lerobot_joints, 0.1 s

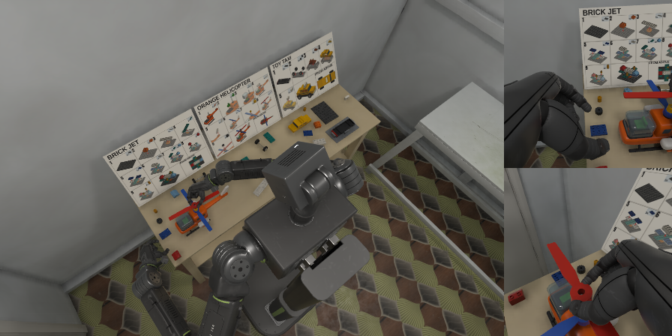R joints 36 10 -64 87 53 -45 33, 423 171 164, -38 52 -76, 81 58 0, 12, tips 13 21 104, 13 53 105, 6 38 53, -9 35 47, -18 35 43. L joints -49 40 39 126 80 -47 16, 332 363 222, 16 -59 -79, -97 -26 0, 25, tips 13 -13 104, 13 -65 106, 5 -37 62, -8 -34 55, -18 -33 50. Torso joints 868. Base. Camera -81 292 1404, 35 -30 -89, -61 -79 2
{"right_j1.pos": 35.7, "right_j2.pos": 9.6, "right_j3.pos": -63.6, "right_j4.pos": 87.0, "right_j5.pos": 52.6, "right_j6.pos": -45.2, "right_j7.pos": 33.3, "right_grip.pos": 15, "right_thumb_x.pos": 13.1, "right_thumb_y.pos": 20.8, "right_thumb_z.pos": 104.2, "right_index_x.pos": 12.9, "right_index_y.pos": 53.3, "right_index_z.pos": 105.3, "right_middle_x.pos": 5.6, "right_middle_y.pos": 37.9, "right_middle_z.pos": 52.9, "right_ring_x.pos": -8.8, "right_ring_y.pos": 35.1, "right_ring_z.pos": 46.9, "right_little_x.pos": -18.4, "right_little_y.pos": 35.0, "right_little_z.pos": 42.6, "left_j1.pos": -49.2, "left_j2.pos": 39.7, "left_j3.pos": 38.8, "left_j4.pos": 125.7, "left_j5.pos": 80.1, "left_j6.pos": -46.7, "left_j7.pos": 16.2, "left_grip.pos": 31, "left_thumb_x.pos": 12.8, "left_thumb_y.pos": -13.3, "left_thumb_z.pos": 104.4, "left_index_x.pos": 12.6, "left_index_y.pos": -65.5, "left_index_z.pos": 105.6, "left_middle_x.pos": 5.2, "left_middle_y.pos": -36.7, "left_middle_z.pos": 62.3, "left_ring_x.pos": -7.9, "left_ring_y.pos": -33.8, "left_ring_z.pos": 54.9, "left_little_x.pos": -17.5, "left_little_y.pos": -32.6, "left_little_z.pos": 50.1, "t1.pos": 868.4, "forward.pos": 0.0, "left.pos": 0.0, "turn_left.pos": 0.0}

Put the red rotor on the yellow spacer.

{"right_j1.pos": 36.7, "right_j2.pos": 9.3, "right_j3.pos": -64.3, "right_j4.pos": 84.6, "right_j5.pos": 57.1, "right_j6.pos": -44.3, "right_j7.pos": 28.1, "right_grip.pos": 0, "right_thumb_x.pos": 14.0, "right_thumb_y.pos": 34.0, "right_thumb_z.pos": 101.0, "right_index_x.pos": 14.9, "right_index_y.pos": 40.1, "right_index_z.pos": 101.1, "right_middle_x.pos": 5.6, "right_middle_y.pos": 38.0, "right_middle_z.pos": 53.1, "right_ring_x.pos": -8.5, "right_ring_y.pos": 34.8, "right_ring_z.pos": 47.1, "right_little_x.pos": -18.0, "right_little_y.pos": 35.0, "right_little_z.pos": 42.5, "left_j1.pos": -49.2, "left_j2.pos": 39.7, "left_j3.pos": 38.8, "left_j4.pos": 125.6, "left_j5.pos": 80.0, "left_j6.pos": -46.7, "left_j7.pos": 16.3, "left_grip.pos": 32, "left_thumb_x.pos": 12.8, "left_thumb_y.pos": -13.2, "left_thumb_z.pos": 104.4, "left_index_x.pos": 12.6, "left_index_y.pos": -65.4, "left_index_z.pos": 105.6, "left_middle_x.pos": 5.2, "left_middle_y.pos": -36.9, "left_middle_z.pos": 62.1, "left_ring_x.pos": -8.1, "left_ring_y.pos": -33.3, "left_ring_z.pos": 54.3, "left_little_x.pos": -17.3, "left_little_y.pos": -32.6, "left_little_z.pos": 50.2, "t1.pos": 868.4, "forward.pos": 0.0, "left.pos": -0.1, "turn_left.pos": 0.0}
